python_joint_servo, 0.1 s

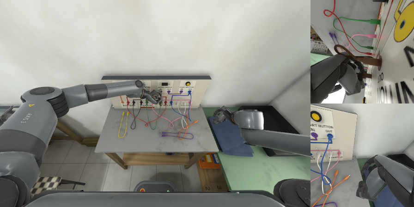R joints 48 107 -93 131 16 -31 130, 468 -353 169, 13 35 -93, 81 -57 -10, 11, tips 17 27 108, 26 65 109, 6 44 75, -13 40 66. L joints 71 44 -83 82 138 -25 154, 655 -45 195, 58 -82 -1, 45 30 84, 0, tips 13 -39 106, 25 -54 109, 6 -45 65, -14 -43 58. Torso joints 746. Base. Head 0 49. Camera 122 0 698, 66 0 -75, 0 -100 0
right.servo_j([0.846, 1.875, -1.629, 2.282, 0.274, -0.546, 2.273])
right.gripper.move(0.011)
right.move_thumb(0.017, 0.027, 0.108)
right.move_index(0.026, 0.065, 0.109)
right.move_middle(0.006, 0.044, 0.075)
right.move_ring(-0.013, 0.040, 0.066)
left.servo_j([1.231, 0.767, -1.447, 1.437, 2.413, -0.442, 2.689])
left.gripper.move(0.000)
left.move_thumb(0.013, -0.039, 0.106)
left.move_index(0.025, -0.054, 0.109)
left.move_middle(0.006, -0.045, 0.065)
left.move_ring(-0.014, -0.043, 0.058)
torso.move(0.746)
base.move(0.000, 0.000, 0.000)
head.move(0.002, 0.850)

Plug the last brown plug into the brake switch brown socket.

right.servo_j([0.850, 1.859, -1.627, 2.268, 0.288, -0.546, 2.259])
left.servo_j([1.222, 0.738, -1.419, 1.372, 2.408, -0.469, 2.668])
left.move_thumb(0.018, -0.043, 0.105)
left.move_index(0.024, -0.045, 0.105)
left.move_ring(-0.014, -0.042, 0.059)
head.move(0.004, 0.851)
